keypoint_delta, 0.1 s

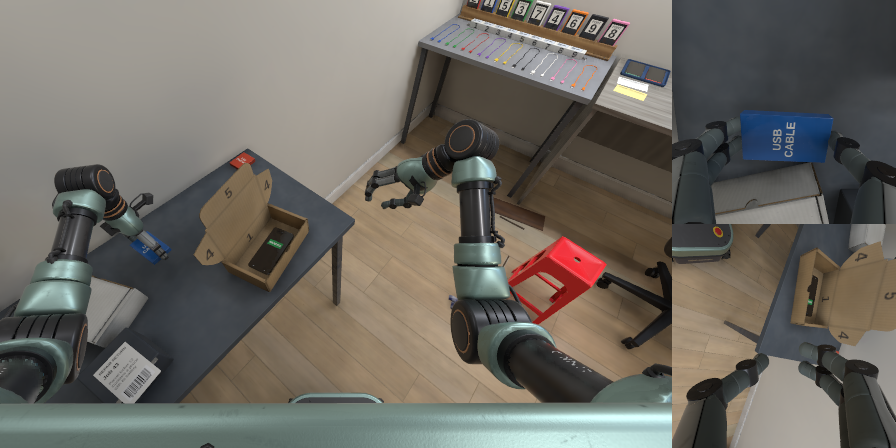R 102 528 440, -59 80 12, -78 -61 16, 32, tips 0 -25 145, 12 24 146, -12 23 147. L -492 660 392, 0 100 0, 84 0 -55, 89, tips 0 55 145, 12 -51 147, -12 -51 147. Base. Head 0 55. Camera 1523, 0 82 57, 100 0 0

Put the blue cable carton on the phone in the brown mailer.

R500500500500500500500500500t500500500i500500500m500500500 L500481500488500508513501492t500490500i500508500m500508500 B500500500 E500500
